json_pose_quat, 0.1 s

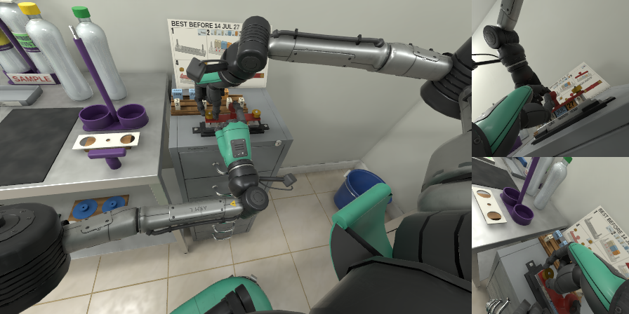R 524 -212 923, 1 0 -100, 98 19 1, 6, tips 5 31 125, 25 59 126, 6 45 70, -10 41 63, -21 41 56. L 474 -256 895, 86 -25 -45, -44 10 -89, 0, tips 32 -78 94, 29 -110 122, 6 -40 64, -10 -37 59, -22 -38 55. Base. Head -31 40. Camera 157 -43 1223, 51 -40 -76, -50 -86 10
{"right": {"position": [0.524, -0.212, 0.923], "rotation": [0.004, 0.638, 0.770, 0.004], "gripper": 0.006, "thumb": [0.005, 0.031, 0.125], "index": [0.025, 0.059, 0.126], "middle": [0.006, 0.045, 0.070], "ring": [-0.010, 0.041, 0.063], "little": [-0.021, 0.041, 0.056]}, "left": {"position": [0.474, -0.256, 0.895], "rotation": [0.309, -0.520, 0.675, -0.424], "gripper": 0.000, "thumb": [0.032, -0.078, 0.094], "index": [0.029, -0.110, 0.122], "middle": [0.006, -0.040, 0.064], "ring": [-0.010, -0.037, 0.059], "little": [-0.022, -0.038, 0.055]}, "base": [0.000, 0.000, 0.000], "head": [-0.541, 0.698]}

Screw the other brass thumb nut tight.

{"right": {"position": [0.525, -0.212, 0.922], "rotation": [0.004, 0.638, 0.770, 0.003], "gripper": 0.000, "thumb": [0.018, 0.044, 0.121], "index": [0.020, 0.048, 0.121], "little": [-0.021, 0.041, 0.055]}, "left": {"position": [0.475, -0.255, 0.887], "rotation": [0.307, -0.521, 0.681, -0.413], "index": [0.027, -0.085, 0.126], "little": [-0.022, -0.037, 0.056]}, "head": [-0.540, 0.697]}
